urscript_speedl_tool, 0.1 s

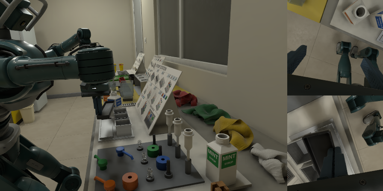R -202 266 772, 1 100 0, -100 1 -3, 2. L -332 137 1150, 1 100 0, 36 0 -93, 110. Base. Camera 392, -1 26 97, 100 5 0

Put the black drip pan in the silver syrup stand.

speedl(in_tool([-0.010, -0.008, 0.157, 0.00, -0.03, -0.35]), a=5) # right
rq_move(255) # right
speedl(in_tool([0.000, 0.000, 0.000, 0.00, 0.00, 0.00]), a=5) # left
rq_move(0) # left
set_base([0.000, 0.000, 0.00])
